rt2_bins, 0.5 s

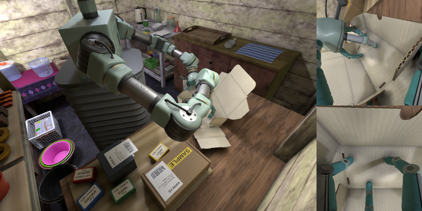R 465 -226 837, 1 1 -100, 57 82 1, 83, tips 0 -50 147, 43 25 147, -43 25 147. L 480 -121 877, -5 -84 -53, -82 34 -46, 142, tips 0 107 129, 93 -54 131, -96 -55 128. Base. Camera 203 -729 1435, 6 73 -68, 99 -15 -6

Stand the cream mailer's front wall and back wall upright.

0 128 128 128 128 128 128 106 128 128 128 128 128 128 128 128 128 131 134 128 129 131 128 0 128 124 131 123 131 132 132 131 131 128 128 128
